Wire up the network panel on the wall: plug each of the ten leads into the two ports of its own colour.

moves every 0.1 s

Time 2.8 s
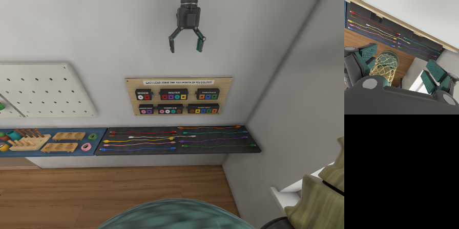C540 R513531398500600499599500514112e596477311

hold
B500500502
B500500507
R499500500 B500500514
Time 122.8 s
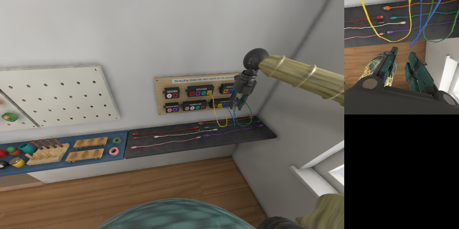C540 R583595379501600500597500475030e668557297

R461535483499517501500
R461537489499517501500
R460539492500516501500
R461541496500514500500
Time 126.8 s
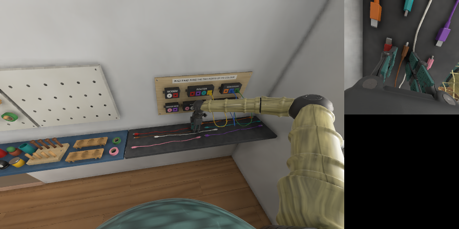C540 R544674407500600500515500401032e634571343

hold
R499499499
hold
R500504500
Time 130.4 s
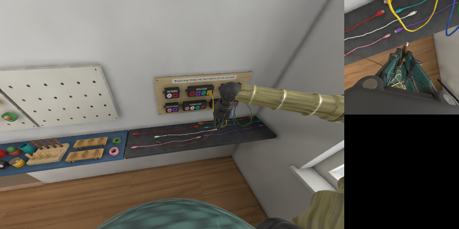C540 R566621370504599511591501458012e666559302

R528493508501481499500
R524497519502482499500
R520501530503482499500
R516505541503481499500
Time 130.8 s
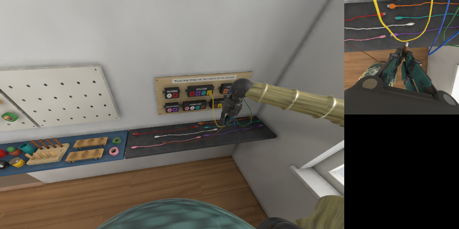C540 R576619377501599514599501485012e670562295

R513508548503482499500e494502514
R510509550503483499500
R508510548503484500500
R504507541502489500500
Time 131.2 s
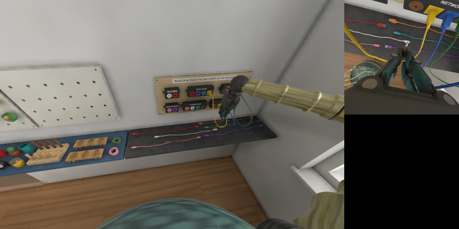C540 R582624398497599516599501511012e667562302

R501505533502495500500
R497503527
R496503522
R496501513
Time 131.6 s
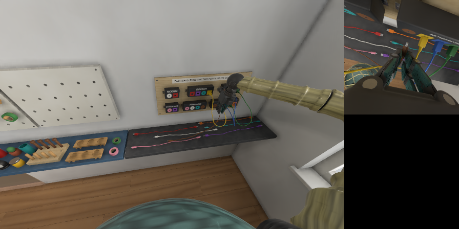C540 R581625411496598518599501516012e662560310

hold
hold
hold
hold
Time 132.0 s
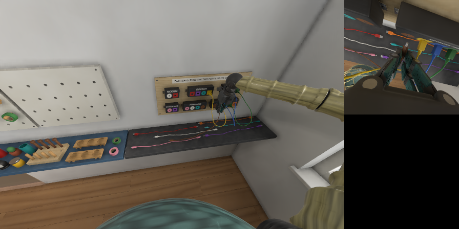C540 R581626412496598518599501516012e661559311

R500500499
hold
R500501501
R498504505500500499500
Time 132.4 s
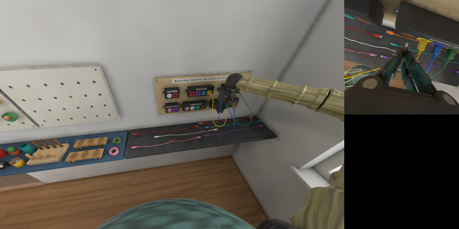C540 R581626411496598518599501516012e661559311

R497507507499500498500e495503509
R497507508e495503509
R498506508
R498502505
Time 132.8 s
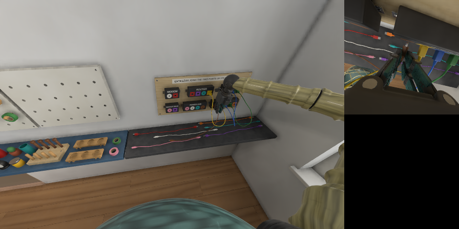C540 R580629414498599517599499516012e659560314

R498497503501500500500
R499492503
R500490503
R500491503
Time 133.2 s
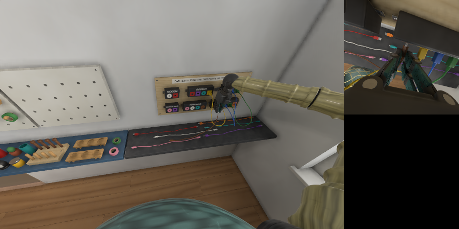C540 R580628416498599516599499516012e658559315

R500495502
hold
R500497502502500500500
hold
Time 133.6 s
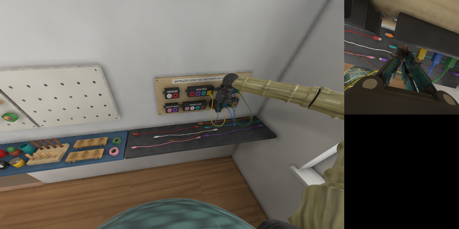C540 R580628416498599516599499517012e658559315

hold
R500496504
R499495507
R499494509
R499494510
